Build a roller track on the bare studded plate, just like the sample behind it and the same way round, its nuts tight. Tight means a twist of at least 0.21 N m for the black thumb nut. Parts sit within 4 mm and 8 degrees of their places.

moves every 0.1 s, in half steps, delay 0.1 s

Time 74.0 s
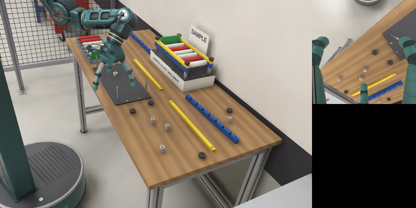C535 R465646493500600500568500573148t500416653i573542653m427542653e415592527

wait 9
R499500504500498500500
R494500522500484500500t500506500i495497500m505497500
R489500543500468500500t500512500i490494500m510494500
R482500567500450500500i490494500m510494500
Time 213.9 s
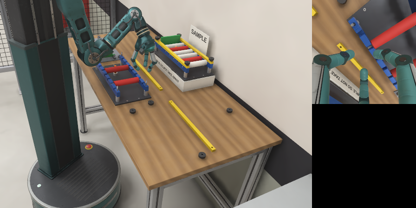C535 R495662555500600500421500562045t500469652i526515652m473516653e435640535

R500500500
hold
B499500505
B498500513
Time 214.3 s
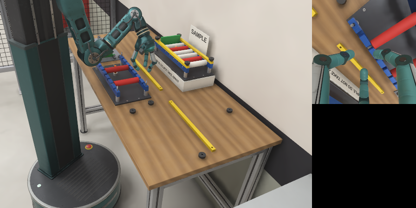C535 R495662555500600500422500562045t500469652i526515652m473516653e435640535

B496500524
R498500502 B495500533
B494500542
B492500550
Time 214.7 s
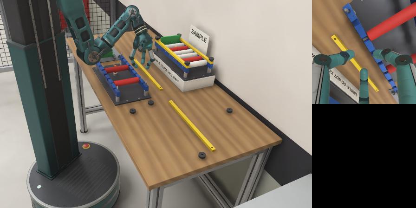C535 R492662563500600500417500556045t500469652i526515652m473516653e434640538

R500500500500498500500 B491500557
B490499564
B489499570
B488499574
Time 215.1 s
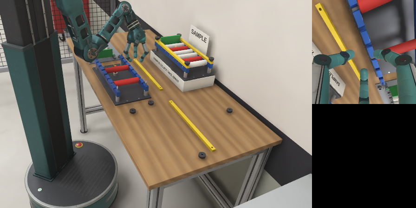C535 R482662581500600500408500539045t500469652i526515652m473516653e429640545

B487499577
B487499580
R498500500 B487499582
B487499582
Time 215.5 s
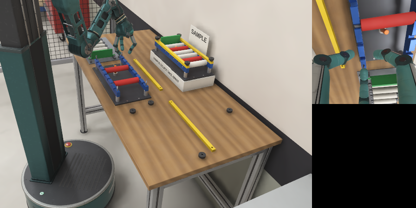C535 R464662601500600500401500517045t500469652i526515652m473516653e421640554

B487499581
B487499579
B488499576
B489499571
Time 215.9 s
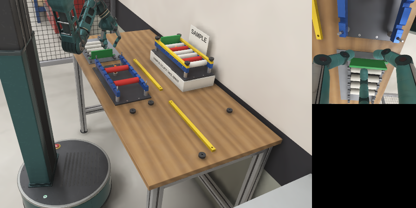C535 R441662616500600500400500493045t500469652i526515652m473516653e411640560

B490499566
B490499559
R502500500 B491499552
B493499545
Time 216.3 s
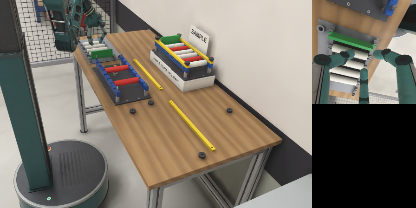C535 R421662624500600500403500474045t500469652i526515652m473516653e402640564

B495500536
R502500500 B496500527
R504500499 B497500518
R504500499500502500500
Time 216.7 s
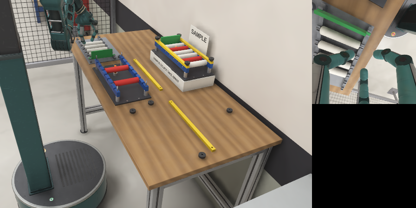C535 R410662627500600500407500464045t500469652i526515652m473516653e396640565

hold
hold
R503508522500506500500 B500500500
R502518547498514500500
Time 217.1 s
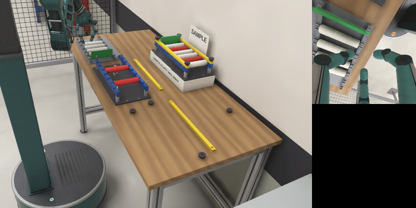C535 R410662627500600500406500465045t500469652i526515652m473516653e396640565

R503528569498520498500
R502536587498524498500
R503540598498528498500
R505540601500530498500
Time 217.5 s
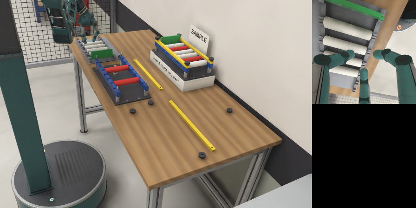C535 R410669643501600497402500480045t500469652i526515652m473516653e395636577

R504538595500528498500
R503534589500526498500
R502528575500522498500
R502522559502518498500
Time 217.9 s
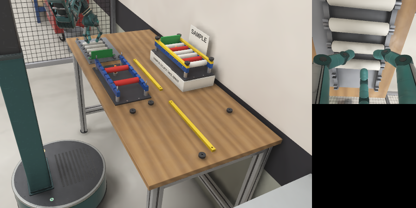C535 R411677663501600495400502500045t500469652i526515652m473516653e395624598

R501514535502510498500
R501504512
hold
hold
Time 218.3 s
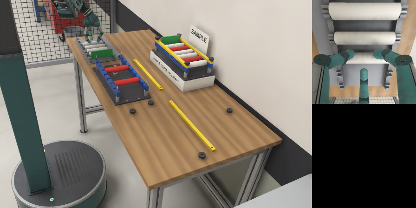C535 R411679669502600495400503507045t500469652i526515652m473516653e395615608

R500508498
R500518498
R500530498
R500534500
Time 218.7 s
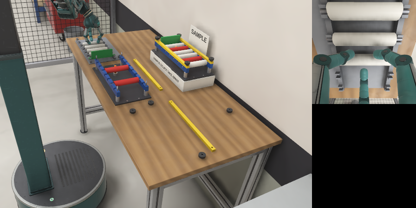C535 R411682669502600495400503507045t500469652i526515652m473516653e395615608

R500524500
hold
hold
hold
Rt500506500i496497500m508495500
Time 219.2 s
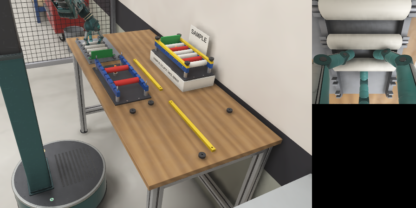C535 R411686669502600495400503507045t500469652i526515652m473516653e395614609

hold
Rm508495500
Rt500503500m510494498
Rt500504499i496498500m511494497
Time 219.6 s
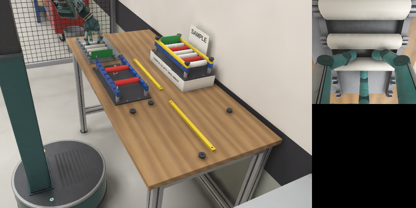C535 R411686669502600495400503506038t500473653i524514653m476514654e395614609

Rt500505499i495497500
Rt500506498i493496499
Rt500507498i492496498
Rt500507497
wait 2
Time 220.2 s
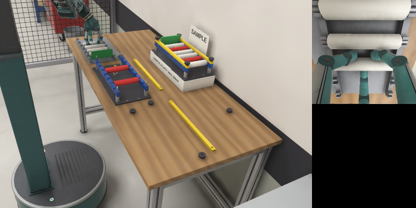C535 R411686669502600495400503507035t500475653i522512653m476514655e395614608

R500476500
R502446498
R507422486
R518414468502500502500
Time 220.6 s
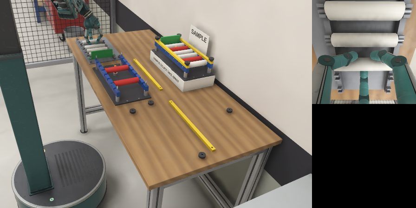C535 R411681669502600495400503506034t500476652i521512653m476514655e395616607

R534432438
R546458410503500503500
R554480398505500503500
R555492394
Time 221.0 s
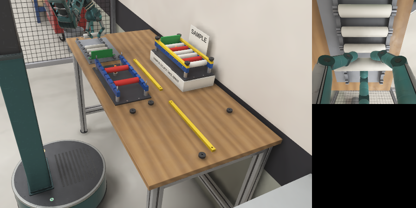C535 R418667657501600498400501506034t500476652i521512653m476514655e398626595

R555496394502500502500
R555496394503500503500
R555496396502500502500
R555498396504500501500
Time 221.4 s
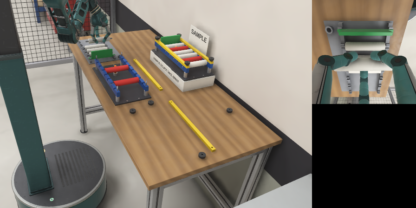C535 R429665634499600502400499506034t500476652i521512653m476514655e402636576

R555496396504500501500
R555496396502500502500
R553496396502500502500
R553498396504500501500
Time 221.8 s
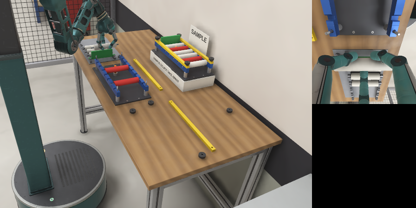C535 R441664612497600505400497506034t500476652i521512653m476514655e403641559

R552502401504502501500
R548512408502500502500
R534524431502500500500
R521532457
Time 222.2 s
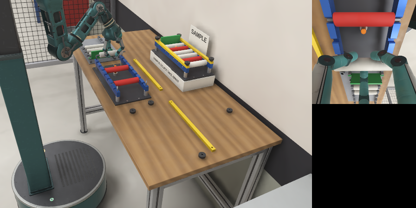C535 R452665591495600508400495506034t500476652i521512653m476514655e399642547

R510524481500500500500
R503508495
hold
hold
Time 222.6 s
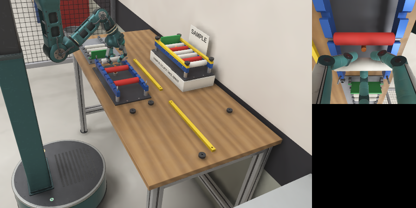C535 R455670585495599509400494506034t500476652i521512653m476514655e395642544

R502516502498498502500
R505530503497498505500
R503530503499498504500
R500522502
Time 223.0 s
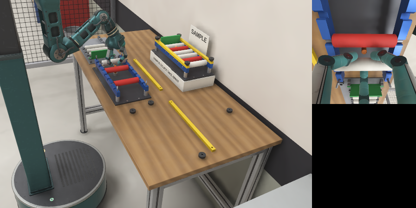C535 R455673585493599508400493505034t500476652i521512653m476514655e395642544

R500516500
R500510500
hold
Rt500498501i502501499
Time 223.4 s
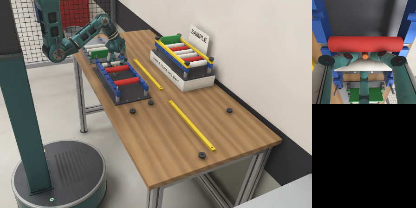C535 R456677585493599508400492505033t500476652i520512653m476514655e394642543

Rt500496502i504502499
Rt500495502i506503498
Rt500495502i506503499
hold
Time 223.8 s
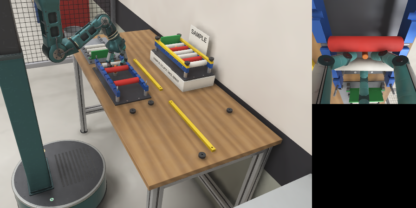C535 R456677586493599508400492505036t500473653i522513652m477514655e394642543

Rt500500499i504502502
hold
hold
hold
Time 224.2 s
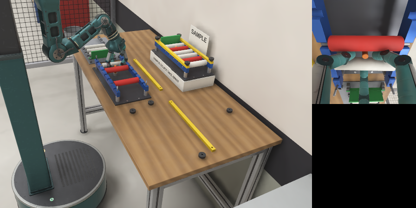C535 R456677586493599508400492505039t500471653i524514652m477513655e394642543

Rt500503500i499499501m506497498
Rt500501500i499500500m501499500
R502498498t500499500i501501500m499500500
Rt500498500m499501500
Rt500497500i503502500m499501500
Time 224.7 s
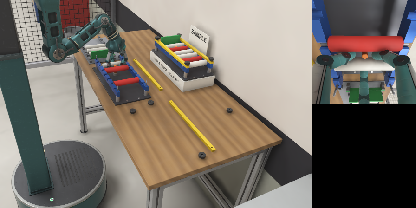C535 R455677586492599508400492505040t500471653i523514652m476514655e395642543

R500494500i503502500m499500499
R500474498t500499500
R498450502
R493428514t500502499m497502499
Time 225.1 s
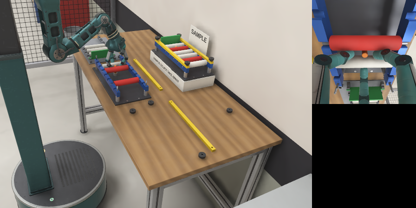C535 R456674585493599508400492505044t500468653i526515652m475514655e395642544

R482420532i499499500m498501498
R464452563498502498500m499500498
R450492591t500501500
R442522601498500498500m501499500
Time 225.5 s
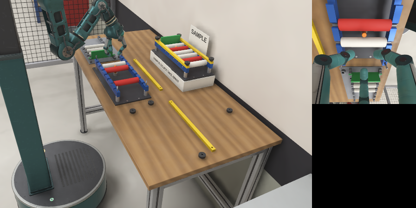C535 R452660592494600508400493505044t500470653i526515652m473515653e402642551

R442534601500500498500
R443538598500502498500
R448536591
R457528575502500498500
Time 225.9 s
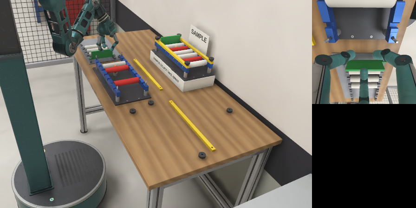C535 R439667614496600506400496506043t500470653i525515652m474515653e402641558

R469520556502500498500
R482510530
hold
R500500500
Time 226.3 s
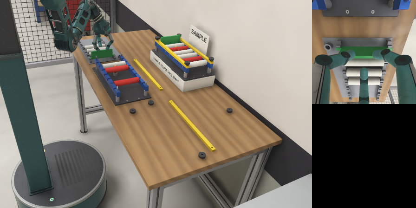C535 R432671626497600506400497506042t500470653i525515652m475515653e402640565

hold
R502502500
R502508500
R500518498
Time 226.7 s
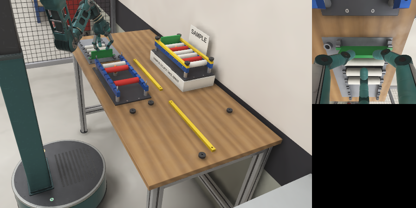C535 R432671626497600506400497506042t500470653i525515652m475515653e402640565

R500530498
R500538498
R500526500
R500508500
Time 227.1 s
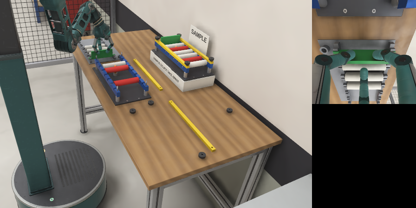C535 R432677626497600506400497506042t500470653i525515652m475515653e401640563

hold
hold
R500500500t500510500i494496502m508495500
Rt500512500m506496502
Ri493496501m506496502
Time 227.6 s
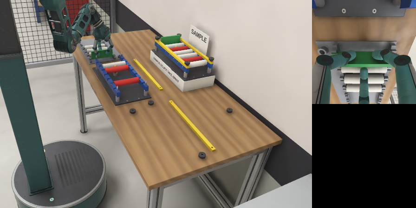C535 R432678626497600506400497506036t500475653i524514653m477513653e401640563

Ri493496499m506496501
Rm508495499
Rm510494498
Rm510494497
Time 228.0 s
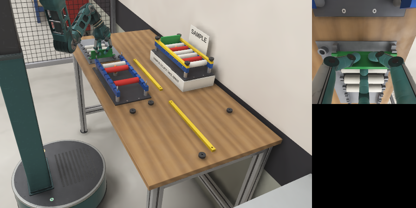C535 R432678626497600506400497506019t500482653i516509653m485508654e401640563

hold
Rt500500499m511494495
Ri499499499m511494495
hold
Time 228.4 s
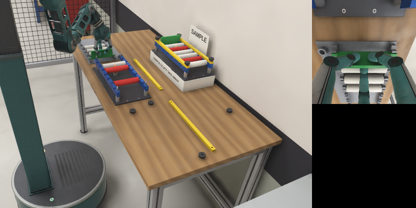C535 R432678626497600506400497506016t500481653i516509653m490506653e401640563

Rt500502499i498499498
R500496500t500503499i497498498
R500478500t500504499
R502458498
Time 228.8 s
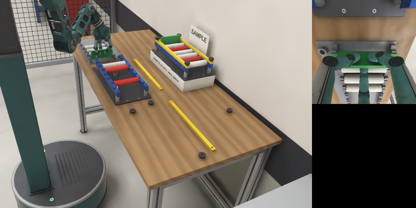C535 R432678626497600506400497506016t500482652i516509652m490506654e401640563

R509436486
R518424470
R532430448
R542442430
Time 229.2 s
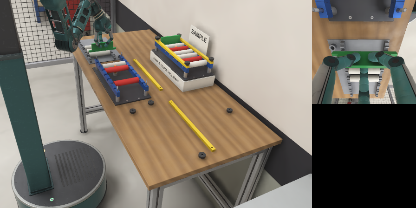C535 R435664622497600507400497506015t500482652i516509652m490506654e402640565

R548458418
R551474413
R546502420
R537528437
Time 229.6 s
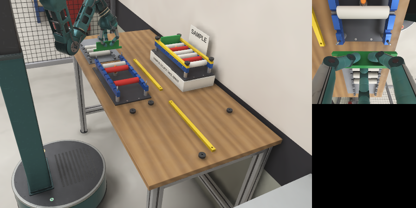C535 R445656604497600507400496506015t500482652i516509652m490506654e404641559

R521544463
R507546486
R500530498
hold
